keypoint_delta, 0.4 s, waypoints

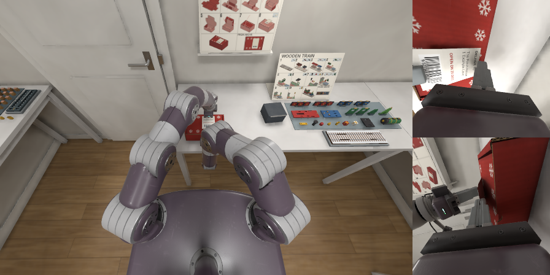R 13 715 515, -1 15 99, 1 99 -15, 0. L 11 709 622, -1 92 40, 0 -40 92, 0. Base. Head 0 57. Camera 813, 0 84 54, 100 0 0

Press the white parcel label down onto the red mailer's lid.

R500503500499488501499512497 L500520500501499501501499501 B500500500
